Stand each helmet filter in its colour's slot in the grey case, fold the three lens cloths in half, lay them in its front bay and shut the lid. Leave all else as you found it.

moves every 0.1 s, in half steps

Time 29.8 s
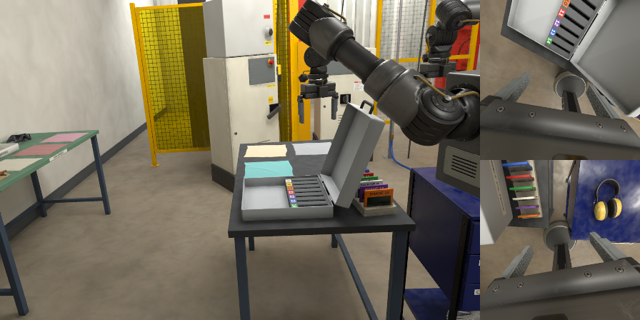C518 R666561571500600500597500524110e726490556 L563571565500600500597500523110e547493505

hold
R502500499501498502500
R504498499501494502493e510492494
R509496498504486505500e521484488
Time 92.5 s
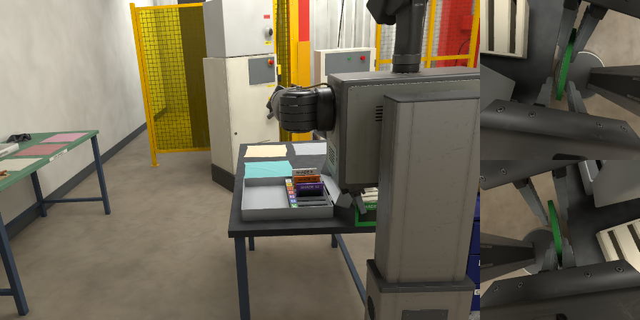C518 R609647539443582502504500600008e704573566 L597647540534594498496500400027e536556584

L517502499
hold
L503500500
hold
hold
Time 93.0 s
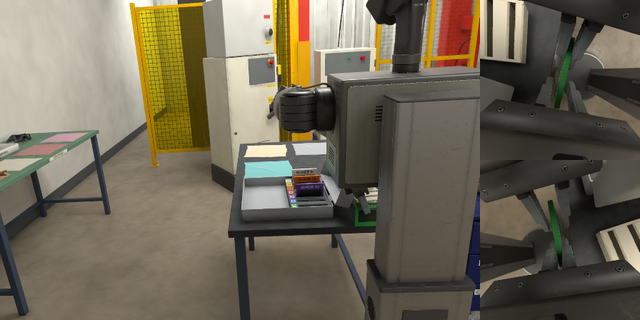C518 R608647539443582502504500600008e704573566 L600648540534594498496500400027e538556584

R500500500
L500500500500500500495
hold
hold
L500500500500500500495
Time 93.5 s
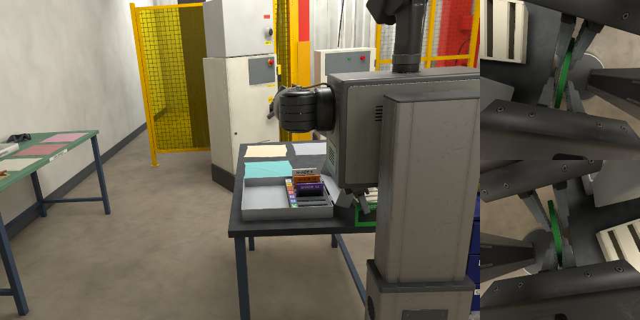C518 R609648539443582502504500600008e704573566 L600648540534594498496500400017e538556584

hold
L500498500500500500495
hold
L499500498500500500496
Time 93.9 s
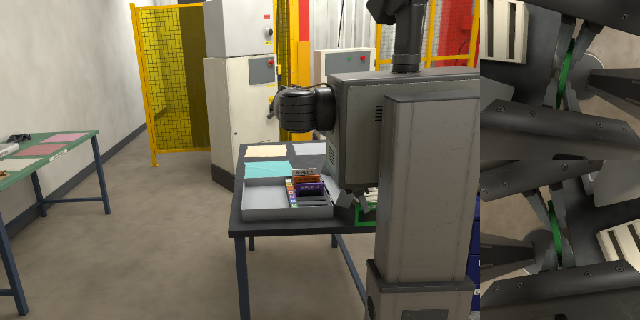C518 R609648539443582502504500600008e704573566 L600648540534594498496500400008e538556584

hold
L500500500500500500497
L500500500
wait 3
R500498500500500500519
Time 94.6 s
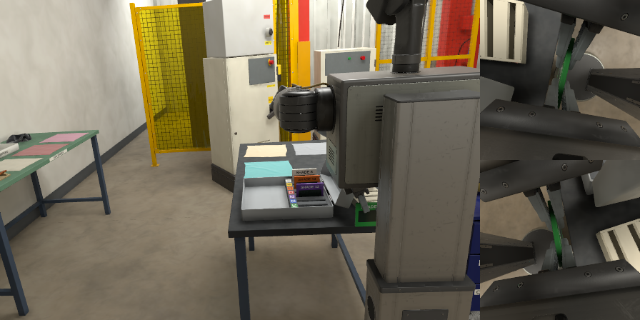C518 R609648539443582502504500600008e704573566 L600648540534594498496500400008e538556584

hold
hold
hold
hold
hold
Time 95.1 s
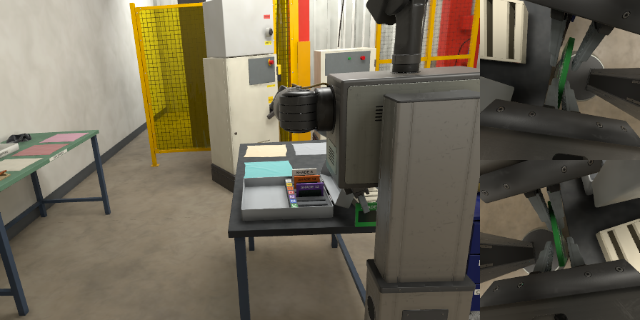C518 R609647539443582502504500600027e704573566 L600648540534594498496500400008e538556584

R510496499 L486498502
R520492499 L467496502
R537484500 L440494504
R552476503 L417492507
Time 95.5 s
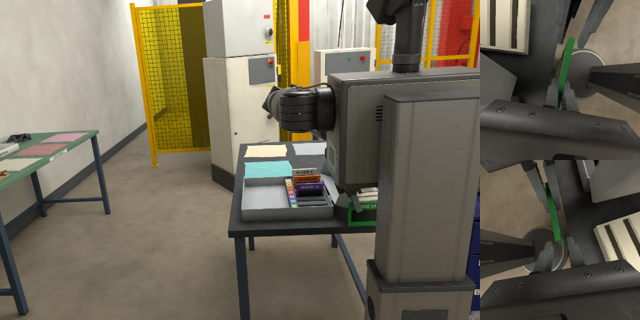C518 R614645539443582502504500600027e709572564 L592647540534594499496500400008e531556584

R564468514500496500500 L402488515
R567464527500492500500e578438462 L398484521e357480474
R566462546500488500500e568428463 L399476533
R557466561500486500500e552430469 L406470543
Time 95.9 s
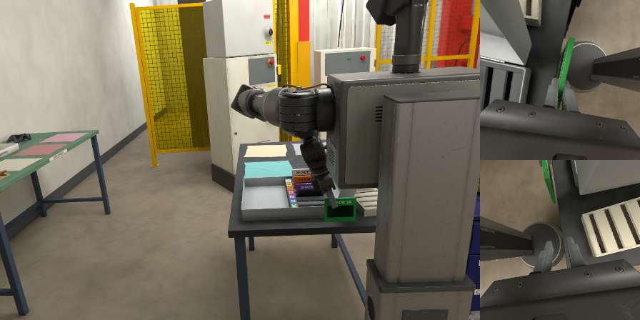C518 R627638546443582499498500600027e724560556 L571643546534594499496500400008e503552579

R543472576500488500500 L415464551
R528482586500492500500 L423462558
R513492596 L440464572
R503500602500498500500 L459472582
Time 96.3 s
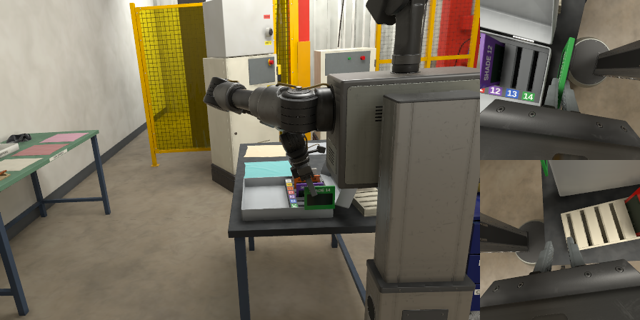C518 R632635564443582496493500600027e728552554 L557636558534594498496500400008e480543567

R497504605 L482486586
R496504606e462490532 L495498583
R497504605e459486532 L501512562
R497504605 L502518540
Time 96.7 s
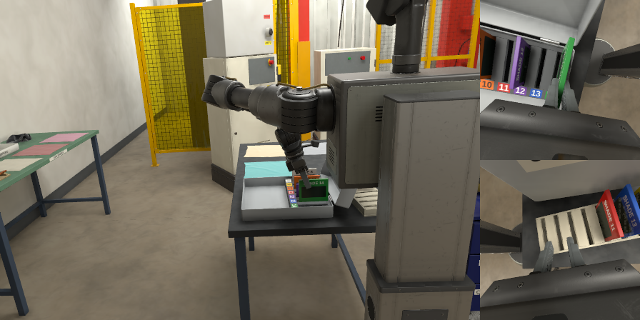C518 R632636585443582495492500600027e721549560 L555636573534594498496499400008e478541565

R496504603 L501518517e512508508
R496502603 L501512504
R499502598
R499504588 L499502498
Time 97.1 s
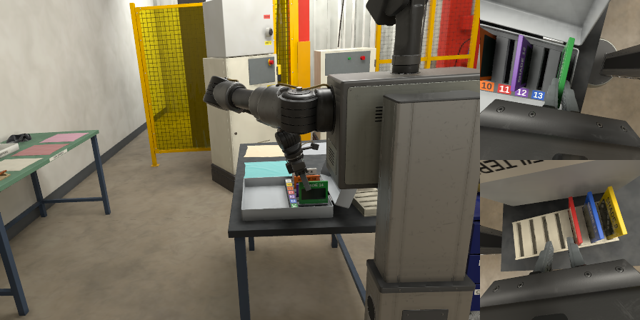C518 R631636606443582495492500600027e711550566 L556639574534594498496500400008e479542566

R496502566
R498502544 L500500500
R500500521
hold
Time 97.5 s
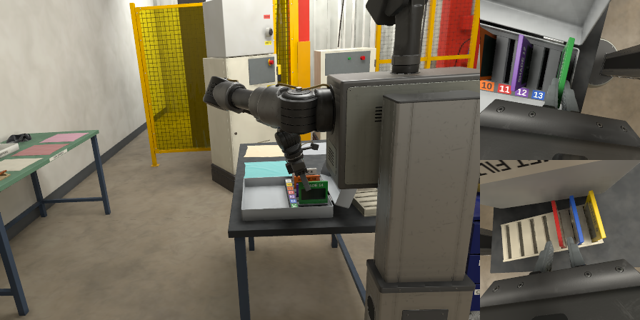C518 R630637614443582495492500600027e704551570 L556639574534594498496500400008e479542566

hold
hold
hold
R498502501 L500500500
R496506501 L500502500
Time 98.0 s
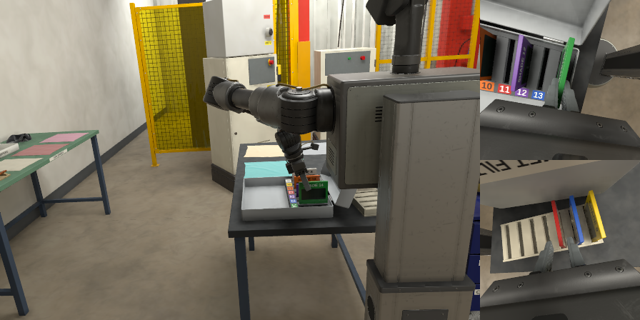C518 R630637614443582496492500600027e704551570 L556639574534594498496500400008e479542566

R492514499 L500508500
R487518498 L500512500
R482524497 L500516500
R479528497 L500520500
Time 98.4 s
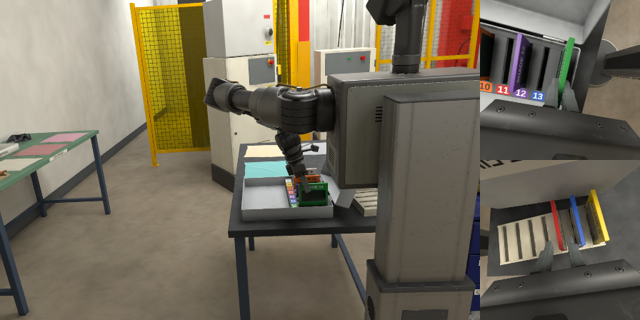C518 R628640614443582496492500600027e702553571 L556641575534594498496500400008e480544567

R477532498 L500524500
R479530500 L500526500
R482528497 L500528500
R485522497 L500526500
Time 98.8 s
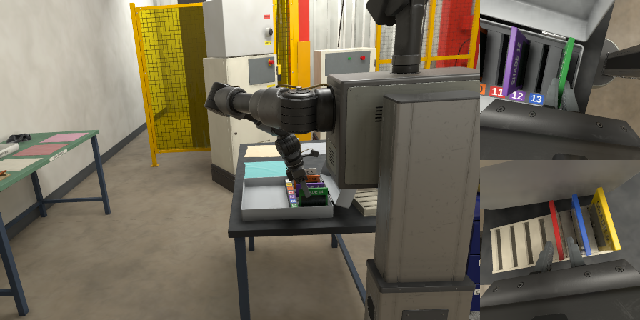C518 R624646613443582495492500600027e698558572 L556647575534594498496500400008e480548567

R489516499 L500520500
R492510499 L500512500
hold
hold
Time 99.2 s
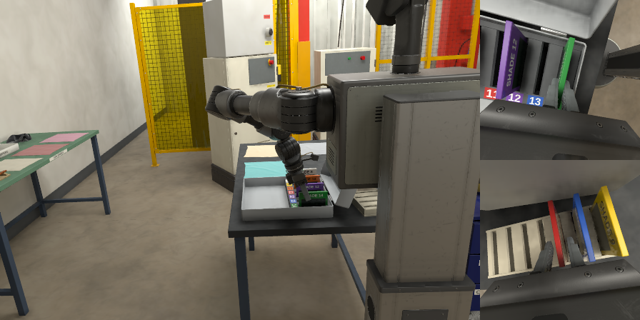C518 R622649613443582496492500600027e697560572 L556650575534594498496500400008e480550567

hold
hold
R500500500500500500495 L502500499500500500519
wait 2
R500500500500500500495
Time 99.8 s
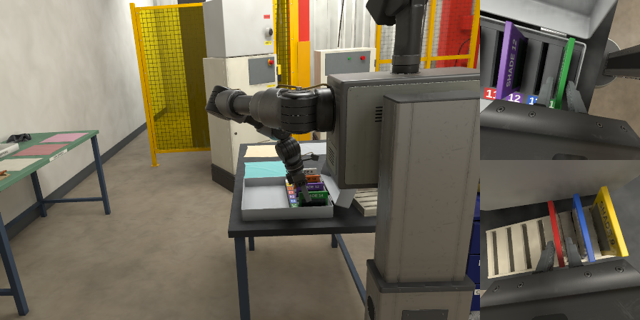C518 R622649613443582496492500600018e697560572 L556650575534594498496500400027e480550567

L500500500
R500500500500500500495
hold
R502500499500500500496
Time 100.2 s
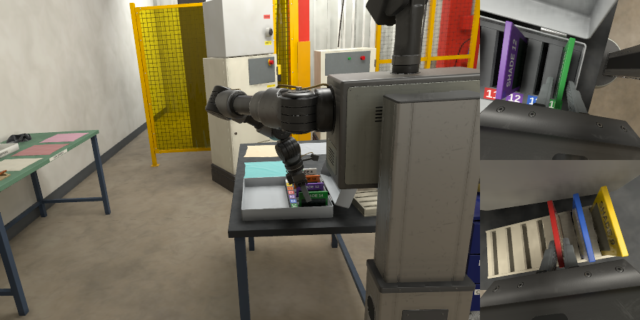C518 R622649613443582496492500600009e696560572 L556650575534594498496500400027e480550567

hold
R500500500500500500497
hold
hold
hold
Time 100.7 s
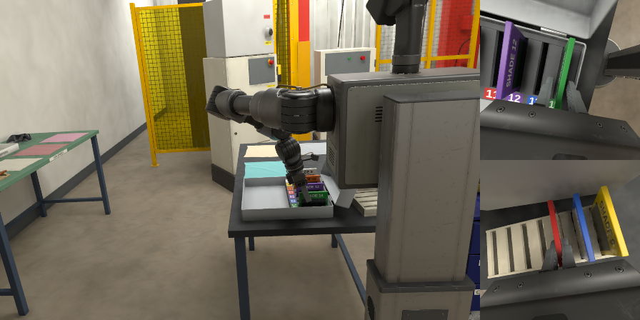C518 R622649613443582496492500600008e696560572 L556650575534594498496500400027e480550567

hold
R500496500e498490501 L499494498
R502492499 L497486500
R503484500500500503500 L494474500
R503480500500500506500 L493464501
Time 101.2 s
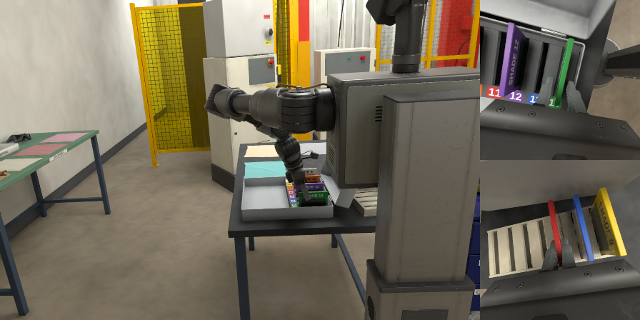C518 R622648613442582495492500600008e697558572 L555647574534594498496500400027e480549567

R503474500499500508500 L493454501e491464492
R504470499499500508500 L492454496e487460490
R507468499501500510500 L494458487
R508470501501500510500 L497468471
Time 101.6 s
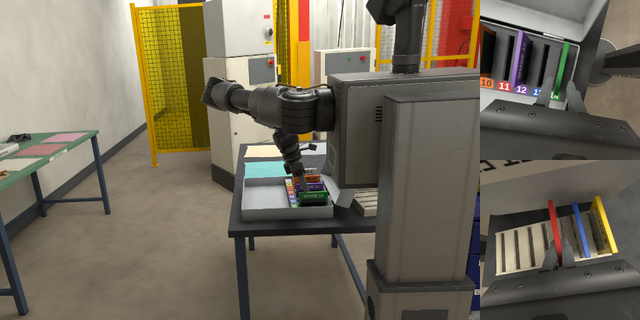C518 R623642613438578495492500600008e701557571 L554638574534594498496500400027e477542565

R513474497499500508500 L506482448
R516478491 L517498430
R518486474 L533512422
R514490454499500498500 L546524421e552528540
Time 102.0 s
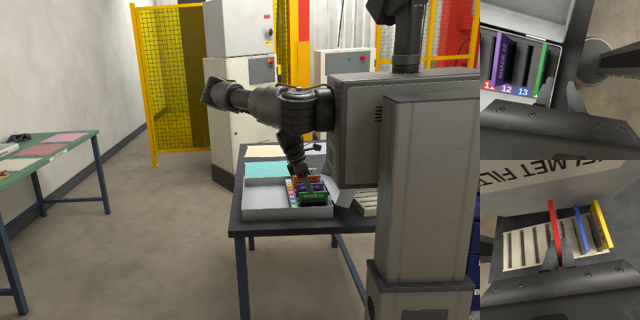C518 R626638611435576495492500600008e706555568 L557637561534594499496500400027e478543566

R507496428500502497500 L560530425500500500500
R502496409500502494500 L568534432
R500500398e545490472 L572532439
R496498396499500496500e536492477 L571526448
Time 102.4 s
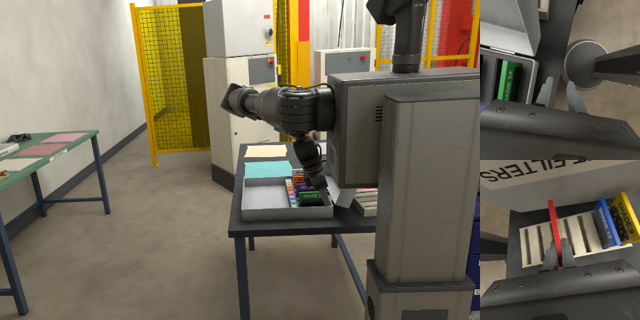C518 R627637594437578496494500600008e716554563 L570644547534594499496500400027e496551576

R496498396499500496500 L566518460
R497498395500502494500 L561514469
R496498396500502494500 L550506481
R494500395500502494500e512504490 L534504487
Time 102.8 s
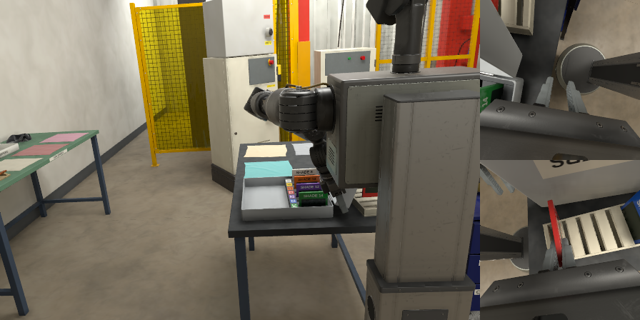C518 R626637573440580498495499600008e722554559 L582647541534594498496500400027e516556582

R487502398499502496500
R478504400499504496500 L503500497
R466510408499504498500
R460516419499506498500
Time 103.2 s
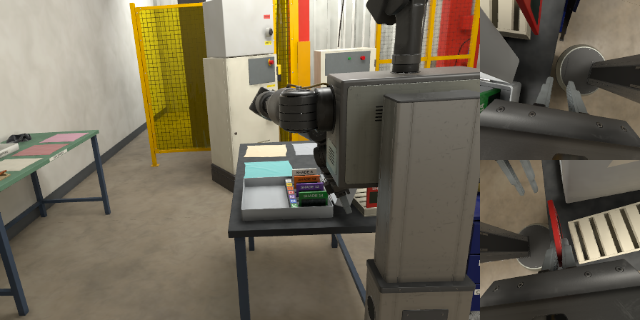C518 R622638554443582499498499600008e720558560 L584647540534594499496500400027e519556582

R456524433498506501500
R455530447498506501500e446550523
R455532459
R460530471500504500500
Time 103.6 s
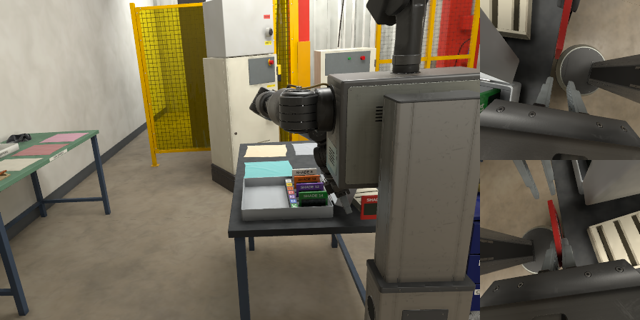C518 R613644542442582501502500600008e710568564 L584647540534594499496500400027e519556583

R470524481
R481516487
R492508494
R497502497500500500500
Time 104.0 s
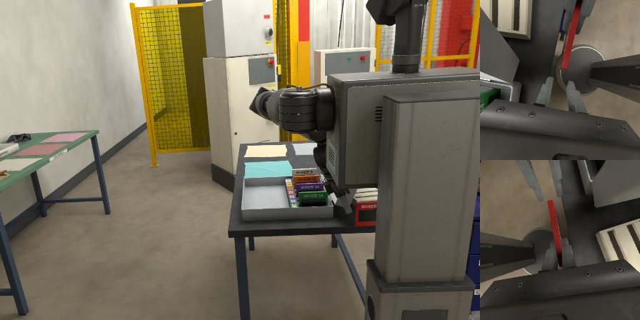C518 R609647539442582502503500600008e705574565 L584647540534594498496500400027e519556583

hold
hold
hold
L506500500
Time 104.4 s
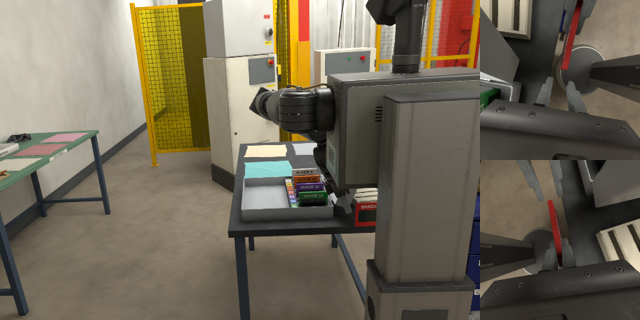C518 R609647539443582502503500600008e705574565 L584647540534594498496500400027e519556583

R500500500 L513500500
L524502498
L533502498
L544502499
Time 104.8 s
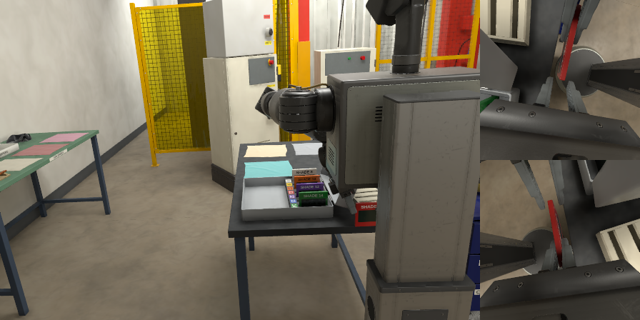C518 R608648539443582502503500600008e705574565 L589647540534594498496500400027e525556583

L548502498
L546502498
L537502497
L528502499
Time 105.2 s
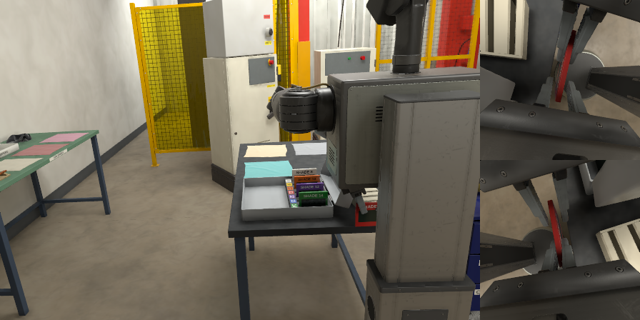C518 R609648539443582502503500600008e705574565 L598648540534594498496500400027e535556584

L520502499e527492501
Le516492500
hold
hold
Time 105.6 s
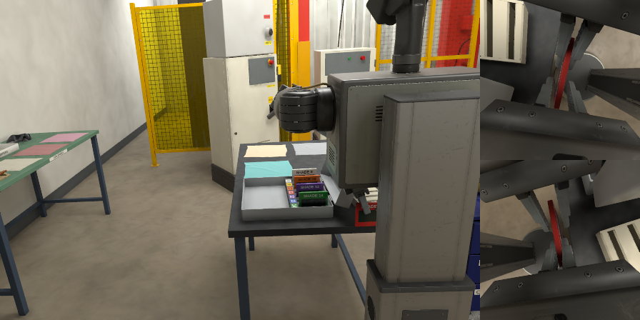C518 R609648539443582502503500600008e705574565 L600648540534594498496500400027e539555584

hold
L500500500500500500495
hold
hold
hold
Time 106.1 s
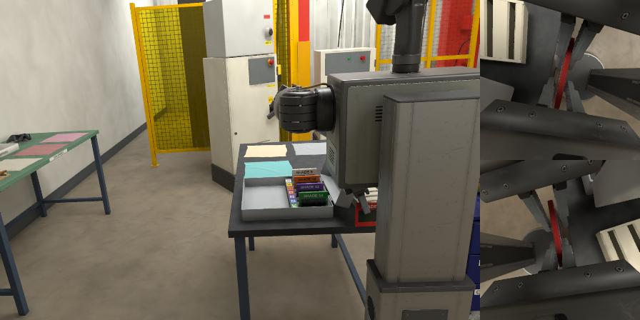C518 R609648539443582502503500600008e705574565 L600648540534594498496500400022e539555584

L499498498500500500495
hold
L500500500500500500495
hold
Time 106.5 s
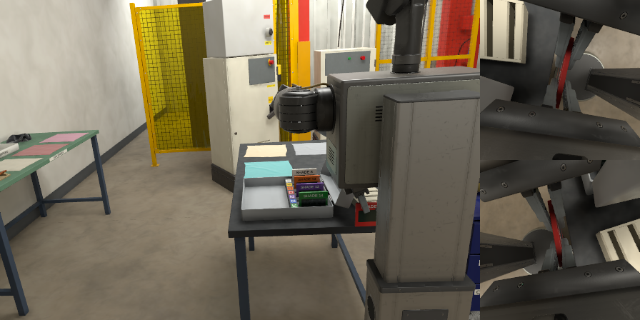C518 R609648539443582502503500600008e705574565 L600648540534594498496500400012e539555584

L500500500500500500496
hold
L500500500500500500497
hold
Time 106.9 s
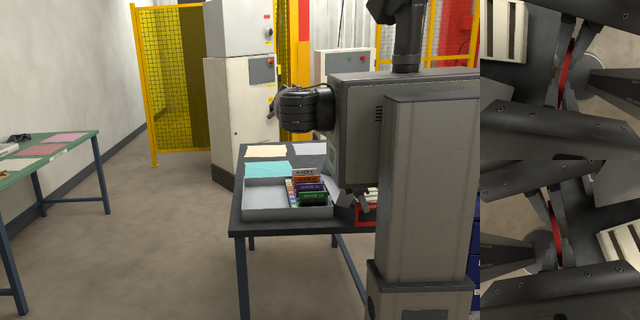C518 R609648539443582502503500600008e705574565 L600648540534594499496500400008e539555584

hold
hold
R500500500500502500519
hold
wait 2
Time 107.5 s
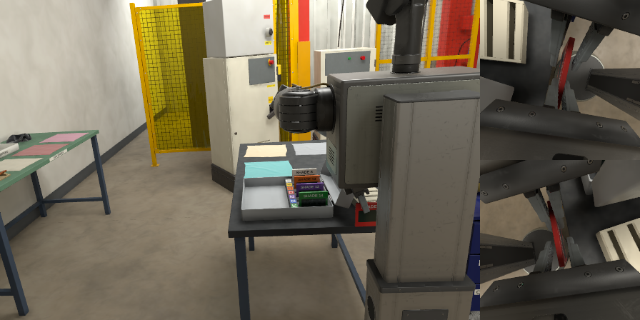C518 R609648539443582502504500600027e705574565 L600648540534594498496500400008e539555584

hold
hold
R509496498 L484498500
R520490499 L467496502
R540482500 L441494505
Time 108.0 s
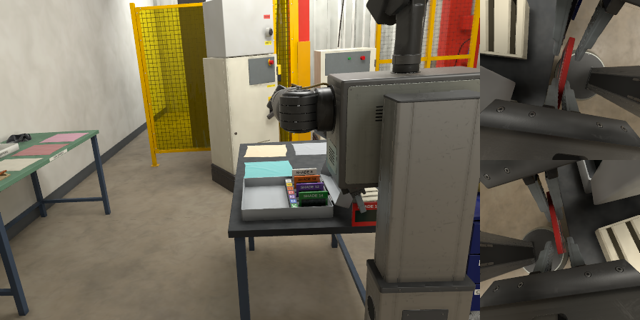C518 R611646539443582502504500600027e707573564 L596647540534594498496500400008e535555584

R554474504500498500500 L421492506
R564468514500494500500 L405488512
R566464528500492500500 L402484520
R563462546500488500500 L401478532
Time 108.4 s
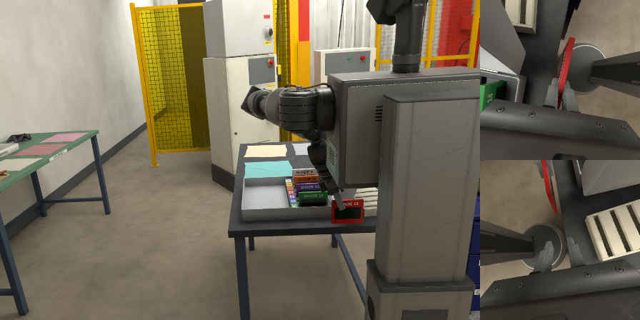C518 R624640543442582500500500600027e721565558 L577645543534594498496500400008e511555581

R557464561500486500500e552430469 L406470541
R545474577500488500500e531440481 L415460548
R527484587500492500500 L426452552
R512492597 L440440559e418428446
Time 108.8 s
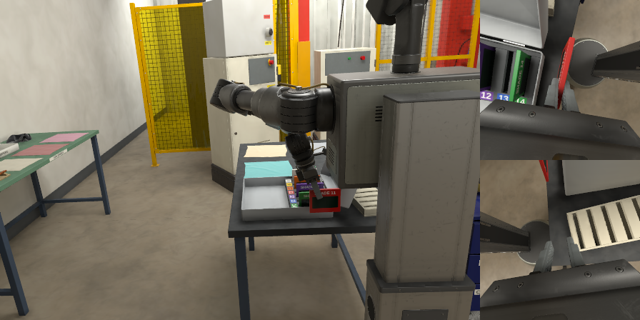C518 R632635559443582496493500600027e729553553 L560636553534594498496500400008e485545570

R503498602500498500500 L455434562e444424456
R498502606 L473434570
R497504605 L487444577
R496504606 L500460589
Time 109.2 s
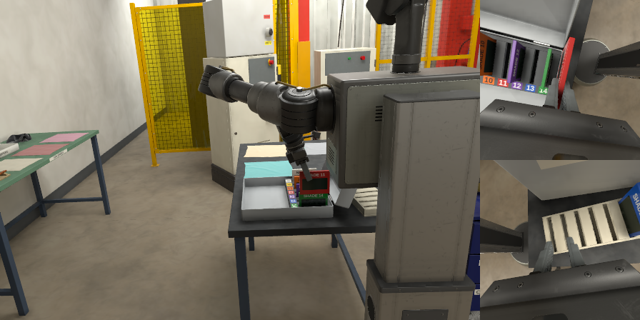C518 R632635580443582495492500600027e723551558 L555624567534594498496500400008e476532563

R496504606e456494532 L505476598
R496502606e450490534 L506490605
R496502606 L504498607
R496502606 L504500607e534498524
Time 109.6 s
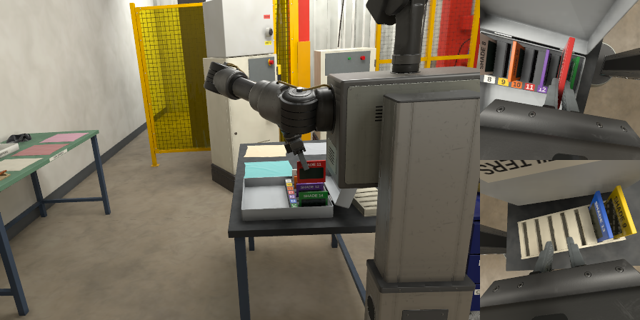C518 R631636602442582495492500600027e714550565 L556622589534594498496499400008e481530566

R496504603 L504502604e545498528
R496502598 L504510591
R496502588 L504524573
R496502566 L503540544
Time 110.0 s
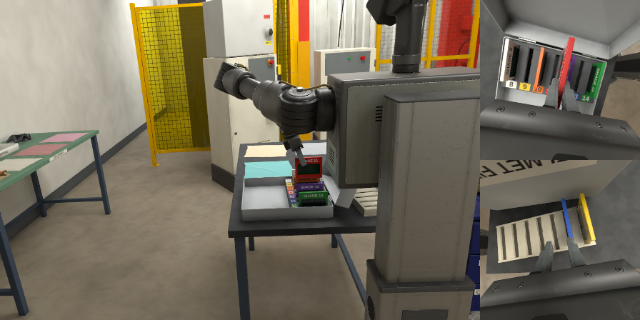C518 R630636621442582495492501600027e700551572 L557625606534594498496499400008e489531571

R498500544 L500552521
R500500521 L500556506
L500552500
L502538499
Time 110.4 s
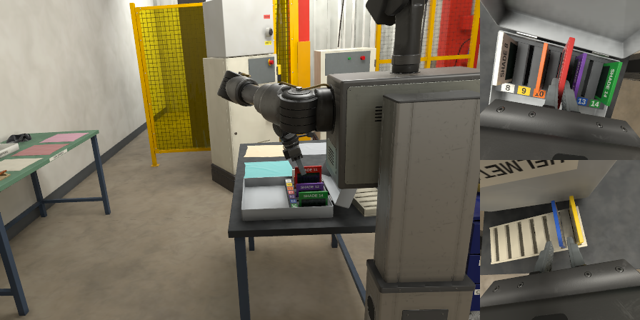C518 R630637625443582495492500600027e695552574 L557636607534594498496499400008e492539574

L502526499
hold
L499504498
hold
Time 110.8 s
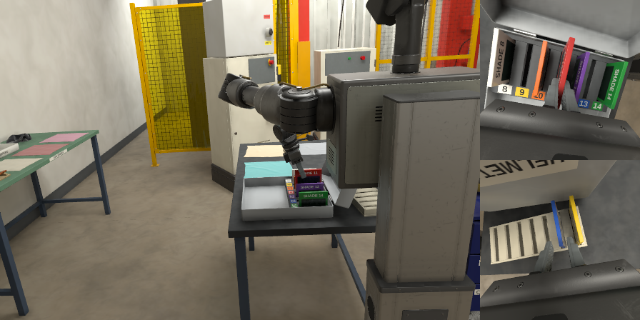C518 R630637625443582495492500600027e695552574 L557639607534594498496500400008e492541574

hold
hold
R499502498 L500500500
R496506498 L500502500
R492514499 L500508500
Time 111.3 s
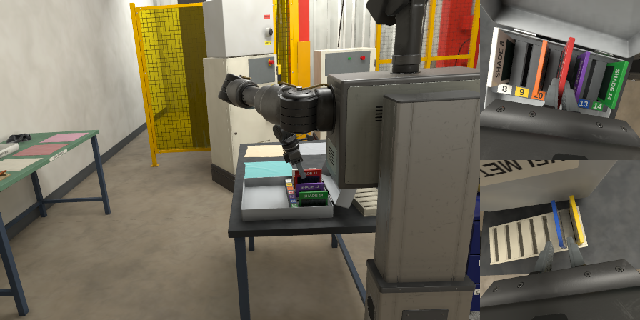C518 R629637625443582495492500600027e695552574 L557639607534594498496500400008e492541574

R486518499 L500512500
R482526497 L500516500e505504503
R479528500 L500520500
R479532500 L500524500
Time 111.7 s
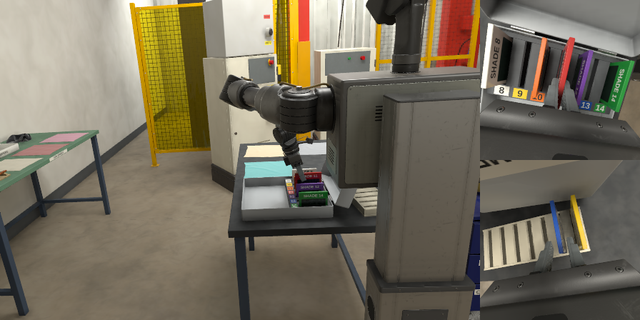C518 R625643625443582495492500600027e691556574 L557643608534594498496500400008e493543575

R479530497 L500528500
R482526497 L500526500
R485522497 L500526500
R489516499 L500520500
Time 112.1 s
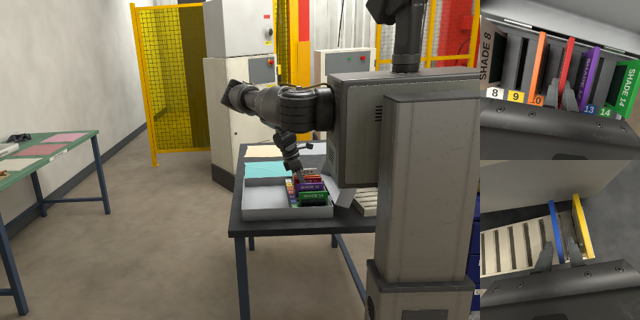C518 R622648624443582495492500600027e688560575 L557648608534594498496500400008e494547575

R493510501 L500512500
L500506500
R499502498
hold
hold
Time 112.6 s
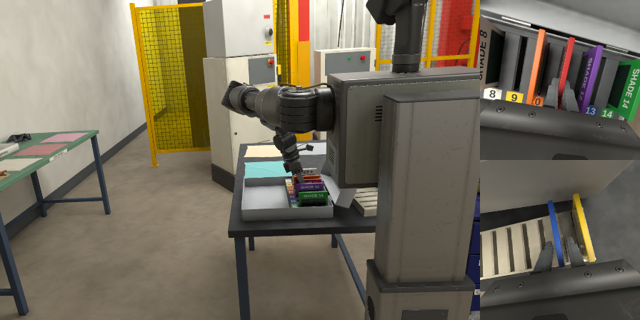C518 R621649624443582496492500600027e686561575 L557650608534594498496500400008e494548575

hold
R500500500500500500495 L500500500502500499519
hold
R500500500500500500495
hold
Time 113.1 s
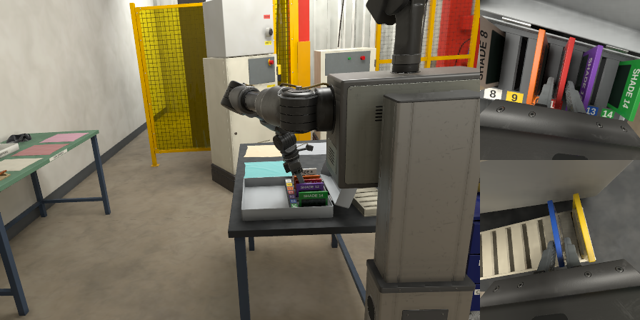C518 R621649624443582496492500600018e686561575 L557650608534594499496500400027e494548575

R500500500500500500495
hold
R500498500500500500496
hold
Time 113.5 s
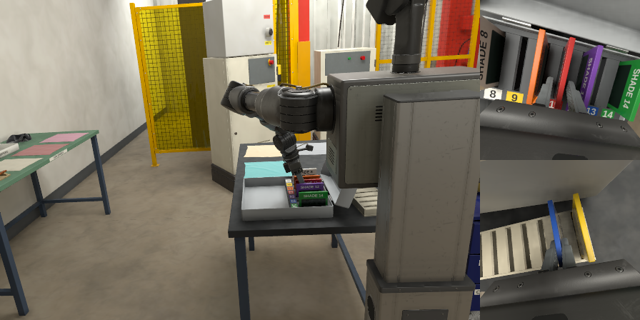C518 R621649624443582495492500600009e686561575 L557650608534594499496500400027e494548575

R500500500500500500497
hold
hold
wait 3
R502496499 L499492498
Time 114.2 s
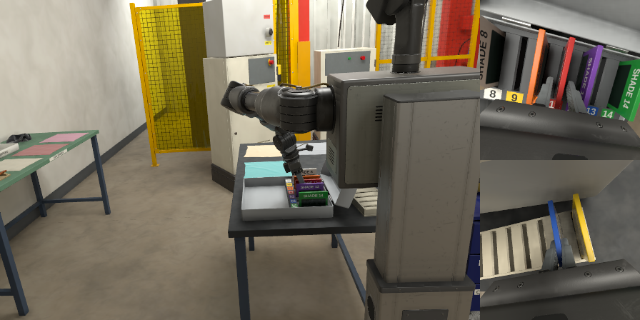C518 R621649624443582495492500600008e686561575 L557650607534594499496500400027e494548575

R502492499500500503500 L497484500
R503484500500500506500 L494472500
R503478500499500508500 L493464498
R506474500501500510500 L492456499
